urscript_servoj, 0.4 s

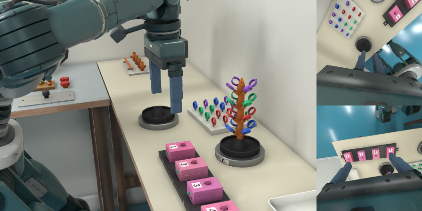R joints 1 102 15 126 -71 95 -142, 315 -362 227, 0 0 -100, 0 100 0, 110. L joints 111 5 -91 84 -69 93 16, 413 -54 260, 0 0 -100, -90 -44 0, 22. Torso joints 375. Base. Camera 73 -1092 515, 27 89 -37, 95 -31 -5
servoj([0.0139, 1.7841, 0.2567, 2.1921, -1.2390, 1.6603, -2.4801]) # right
rq_move(0) # right
servoj([1.9406, 0.0882, -1.5812, 1.4647, -1.2074, 1.6297, 0.2735]) # left
rq_move(204) # left
set_torso([0.375])
set_base([0.000, 0.000, 0.0000])

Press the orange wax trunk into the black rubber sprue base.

servoj([0.0124, 1.7851, 0.2573, 2.1929, -1.2389, 1.6587, -2.4792]) # right
servoj([1.9956, 0.0999, -1.6522, 1.4806, -1.1525, 1.5823, 0.8203]) # left
set_base([0.000, 0.000, -0.0001])
